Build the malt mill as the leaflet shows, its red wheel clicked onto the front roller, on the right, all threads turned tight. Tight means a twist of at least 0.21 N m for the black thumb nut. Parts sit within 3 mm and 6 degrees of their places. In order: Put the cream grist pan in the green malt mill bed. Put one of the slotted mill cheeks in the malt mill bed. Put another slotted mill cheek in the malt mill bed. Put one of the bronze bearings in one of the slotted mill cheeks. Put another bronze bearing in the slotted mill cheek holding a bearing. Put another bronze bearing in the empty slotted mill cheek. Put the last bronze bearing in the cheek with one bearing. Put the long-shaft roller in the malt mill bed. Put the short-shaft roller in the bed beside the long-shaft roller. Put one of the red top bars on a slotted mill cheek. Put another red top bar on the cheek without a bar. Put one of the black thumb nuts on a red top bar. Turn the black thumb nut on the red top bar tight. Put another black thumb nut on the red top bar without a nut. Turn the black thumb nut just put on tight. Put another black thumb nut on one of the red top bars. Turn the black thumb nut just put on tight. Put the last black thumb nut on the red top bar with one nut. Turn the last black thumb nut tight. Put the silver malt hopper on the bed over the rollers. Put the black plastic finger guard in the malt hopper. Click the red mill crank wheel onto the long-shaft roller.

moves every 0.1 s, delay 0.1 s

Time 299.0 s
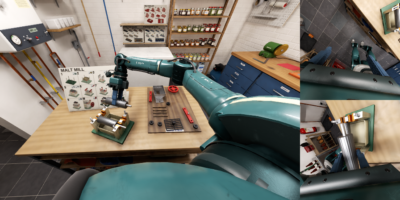C542 R455591348480580444521559578040e532546344 L408548257500600500586500552110e376518193 E468543

R490526494493503501500e487519493
R500523499e494513496
R502514500498500500500e496507497
R501504500e497502499
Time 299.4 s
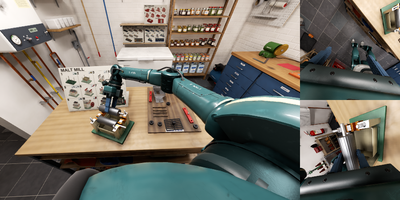C543 R447602344477574436524568570040e524553340 L408548257500600500586500552110e376518193 E468543

hold
hold
hold
hold
hold
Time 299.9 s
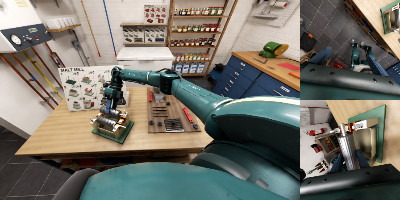C542 R447603345477573436524568570040e523554340 L408548257500600500586500552110e376518193 E468543

hold
hold
R500496500
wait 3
R501498500
R500500500499501501500
R500501500
R501501500
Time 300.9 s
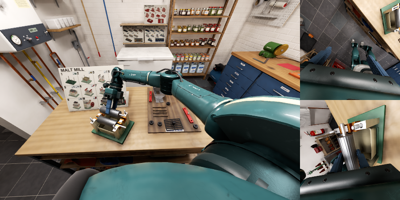C542 R447604345476573436524568569040e523554340 L408548257500600500586500552110e376518193 E468543

R501502500
R500503500
R500502500
R500502500
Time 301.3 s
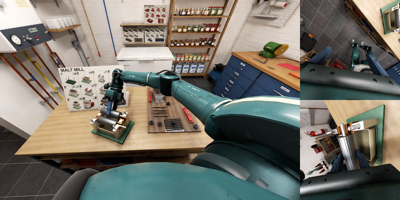C542 R447606345476573436524568569040e523555340 L408548257500600500586500552110e376518193 E468543

R501502500
R501502500
R501502500
R500502500
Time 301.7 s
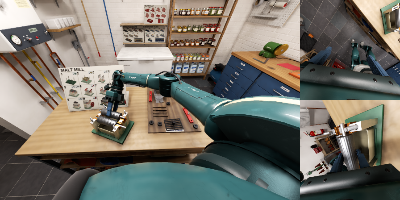C542 R447609345476573436524568569040e522556339 L408548257500600500586500552110e376518193 E468543

R500502500
R500502500
R500503500
R500502500
